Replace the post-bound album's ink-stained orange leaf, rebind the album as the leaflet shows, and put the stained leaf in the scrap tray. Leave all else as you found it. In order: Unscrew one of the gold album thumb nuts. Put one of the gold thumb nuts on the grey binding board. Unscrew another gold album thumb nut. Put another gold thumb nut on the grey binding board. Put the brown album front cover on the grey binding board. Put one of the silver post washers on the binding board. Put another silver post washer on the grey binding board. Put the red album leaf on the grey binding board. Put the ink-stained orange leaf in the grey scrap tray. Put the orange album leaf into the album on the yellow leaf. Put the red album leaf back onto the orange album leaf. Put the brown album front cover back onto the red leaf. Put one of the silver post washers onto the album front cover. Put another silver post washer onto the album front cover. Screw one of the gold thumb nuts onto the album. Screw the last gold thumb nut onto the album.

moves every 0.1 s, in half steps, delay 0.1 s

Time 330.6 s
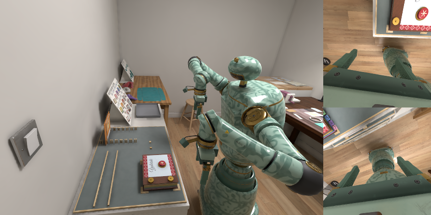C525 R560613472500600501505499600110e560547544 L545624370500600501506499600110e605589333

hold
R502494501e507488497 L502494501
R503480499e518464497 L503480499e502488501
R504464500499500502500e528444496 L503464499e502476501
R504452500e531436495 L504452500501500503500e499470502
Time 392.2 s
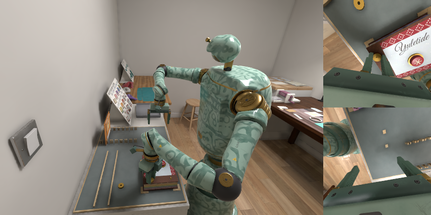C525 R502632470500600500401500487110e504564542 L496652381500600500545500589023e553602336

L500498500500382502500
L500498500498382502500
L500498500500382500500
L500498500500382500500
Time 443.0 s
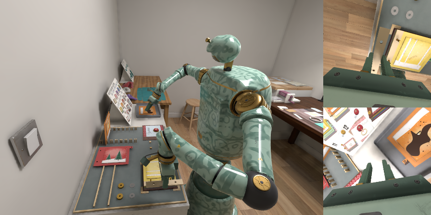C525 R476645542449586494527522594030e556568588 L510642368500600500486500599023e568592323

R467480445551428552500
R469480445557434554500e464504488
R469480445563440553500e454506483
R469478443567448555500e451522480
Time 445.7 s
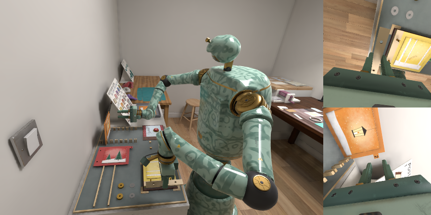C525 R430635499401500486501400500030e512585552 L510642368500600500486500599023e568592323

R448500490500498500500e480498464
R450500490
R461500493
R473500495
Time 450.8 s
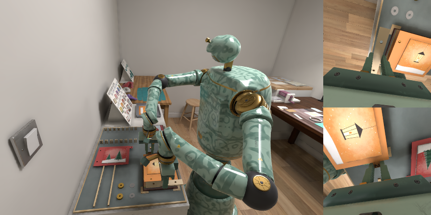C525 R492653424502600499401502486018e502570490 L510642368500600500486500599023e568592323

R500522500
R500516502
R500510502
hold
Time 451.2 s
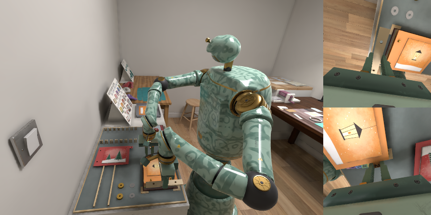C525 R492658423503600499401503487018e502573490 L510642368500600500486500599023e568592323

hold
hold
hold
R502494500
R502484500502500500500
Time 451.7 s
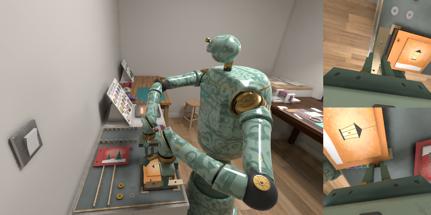C525 R492658424502600500401502487018e503574489 L510642368500600500486500599023e568592323

R500470500504500500500
R500462500506500499500
R502460500506500501500
R502466500506500501500
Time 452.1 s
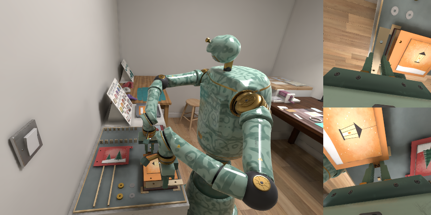C525 R492651424502600504401503487018e503570488 L510642368500600500486500599023e568592323

R500480502
R500494502
R500504500
R502510500
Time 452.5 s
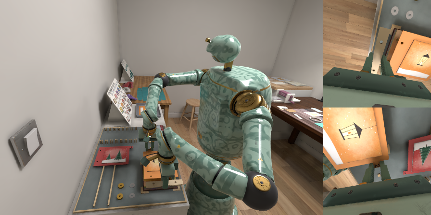C525 R492648424502600506401502487018e503567487 L510642368500600500486500599023e568592323

R502508500
hold
hold
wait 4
R500504500500500498500
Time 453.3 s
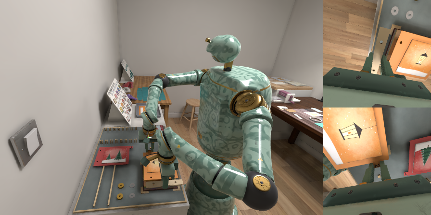C525 R492650424502600506401502487018e503568487 L510642368500600500486500599023e568592323

R498510500
R500512500498500498500
R500510500
R500512502
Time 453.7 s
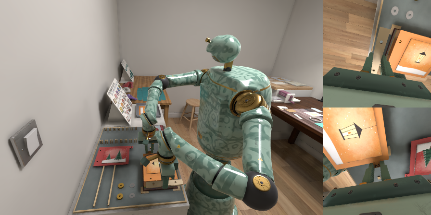C525 R492652423503600505401504487018e503570487 L510642368500600500486500599023e568592323

R502516502
R502520500
R500520500
R500518500
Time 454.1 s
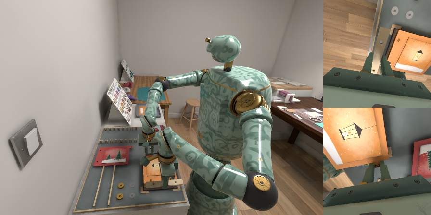C525 R492656424503600505401504487018e503572487 L510642368500600500486500599023e568592323

R502514500
hold
hold
hold
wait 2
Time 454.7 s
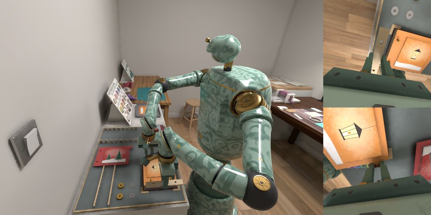C525 R492658424503600505401504487018e504574486 L510642368500600500486500599023e568592323

R500498500
hold
hold
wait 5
R500500500500500500514 L500502504
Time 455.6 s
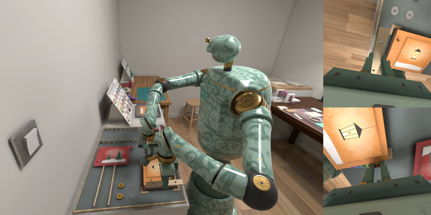C525 R492658423503600505401504487018e504574486 L510642368500600500486500599023e568592323

R500500500500500500512 L497504510
L495510523
L494516533
L492518537502500498500
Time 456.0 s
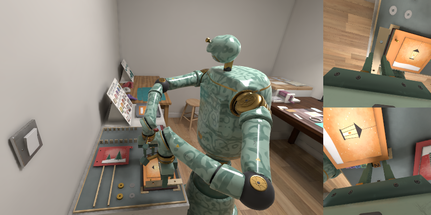C525 R492658423503600505401504487030e504574486 L510643370500600500486500599023e566593325

R502496502 L490520537
R502486502 L490520537
R500472502500502500500 L492518537
R495454505500510502500 L495510527502500500500
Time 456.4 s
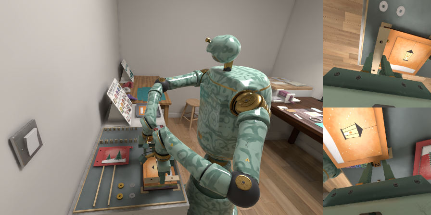C525 R492657424503600505401504487030e503573487 L507648379501600500486500599023e560598329

R485446512500524502500 L498506514
R467462528500552502500 L501502506
R451486542498580504500
R438496552499598506500e492474535
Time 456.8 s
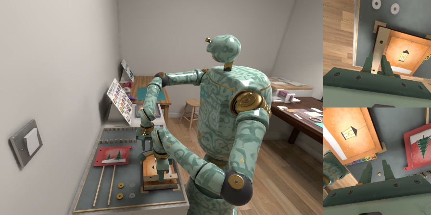C525 R488647427503600505400502508030e502566490 L507650383502600501486499599023e558599331

R436500556496604504500e492476533
R434500556496604504500
R436500554496602504500
R443500547496592502500
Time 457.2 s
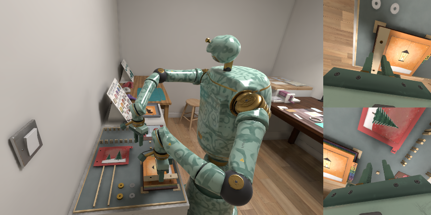C525 R474647438501600502434499576030e500562498 L507650383502600501486499599023e558599331

R454502540498574500500
R473510523500544500500
R491520509500516502500e499522506
R500516502500504502500
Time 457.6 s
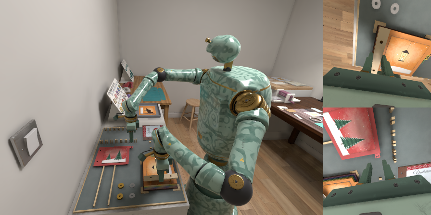C525 R464649447501600500484500599030e499562502 L507650383502600501486499599023e558599331

hold
hold
hold
L500502500
L500504500
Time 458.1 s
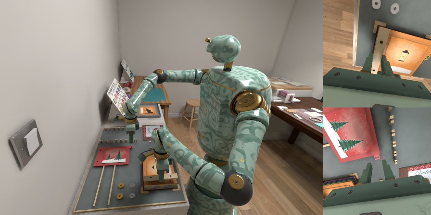C525 R464651447500600500486500599030e499564502 L507650383502600501486499599023e558599331

L502506500
L502508500
L500508500
L500508502
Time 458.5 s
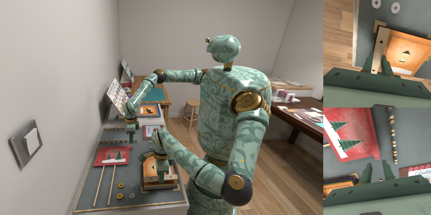C525 R464651447500600500486500599030e499564502 L507651382502600501486499599023e559600331

L500510500
L502510500
L502510500
L502510500
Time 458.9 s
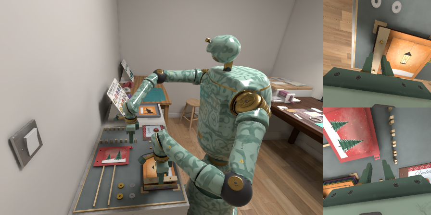C525 R464651447500600500486500599030e499564502 L507653383502600501486499599023e559601332

L500510500
L500508500
L500508500
L502506500
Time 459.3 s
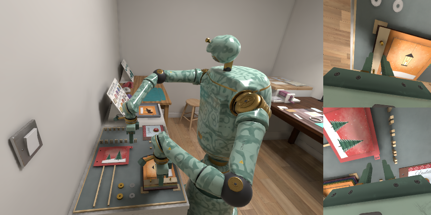C525 R464651447500600500486500599030e499564502 L507656383502600501486499599023e559603332

hold
hold
L502502500500502498515
L502500500500502498506
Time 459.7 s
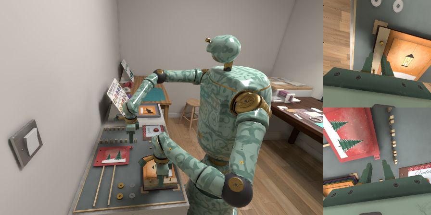C525 R464651447500600500486500599030e499564502 L507656383501600501486499599023e560603332

hold
hold
L502498502
hold
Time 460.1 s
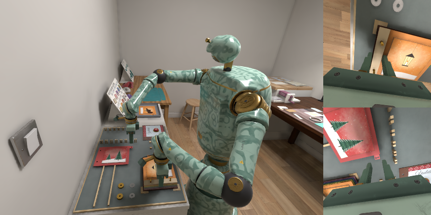C525 R464651447500600500486500599030e499564502 L507656382501600501487499599029e560603332

L500496500
L500494500
hold
hold
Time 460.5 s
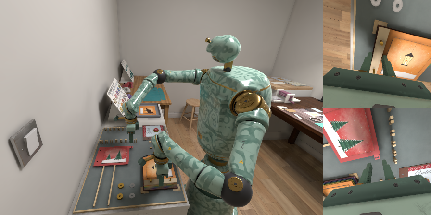C525 R464651447500600500486500599030e499564502 L507655383502600501487499599029e559602332

hold
L500498500
hold
hold
L502498500500500500471
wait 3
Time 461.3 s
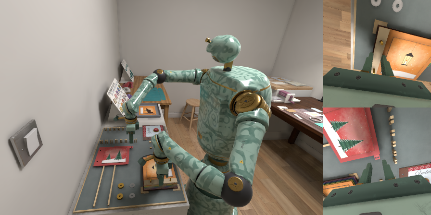C525 R464651447500600500486500599030e499564502 L507655383502600501487499599023e559602332

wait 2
L500484500
L500466500
L500456502
L502458500e493482495
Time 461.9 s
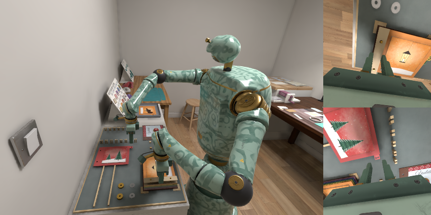C525 R464651447500600500486500599030e499564502 L507651382501600501487499599023e559600331

L503470492e501488494
L506484479500498500500
L513484454
L519480435498500502500
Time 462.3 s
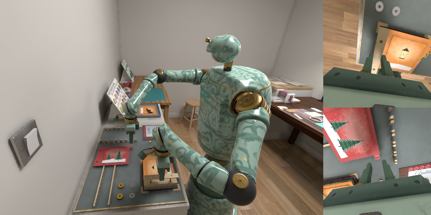C525 R464651447500600500486500599030e499564502 L507645379501600501486499599023e559597329

L517482442
L511488460
L504494483
hold
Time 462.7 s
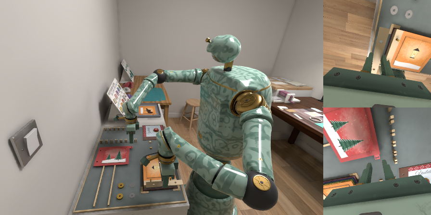C525 R464651447500600500486500599030e499564502 L510642368500600500486500599023e567591323

hold
hold
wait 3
R500514502
R500530502
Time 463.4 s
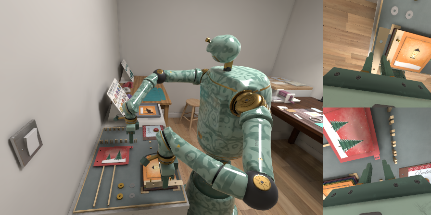C525 R464651447500600500486500599030e499564502 L510642368500600500486500599023e568591323

R502546500
R502552500
R500540500
R500522502
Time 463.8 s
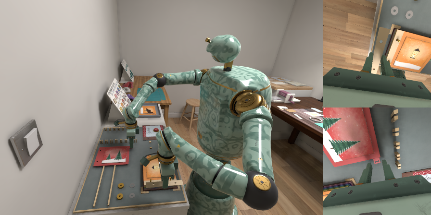C525 R464660447500600500486500599030e500571500 L510642368500600500486500599023e568591323

R500510502500500500500
hold
hold
R502498500500500500470
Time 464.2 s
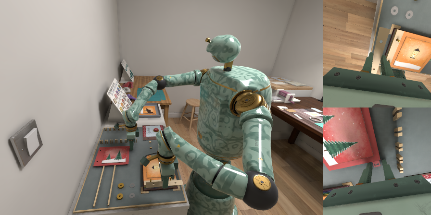C525 R464663447500600500486500599030e500574500 L510642368500600500486500599023e568591323

hold
hold
hold
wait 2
R500484500
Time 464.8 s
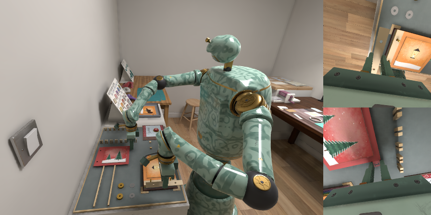C525 R464663447500600500486500599018e500574500 L510642368500600500486500599023e568591323

R500466500
R502438500500498500500
R505422495500492500500
R516436482500468500500e498458500
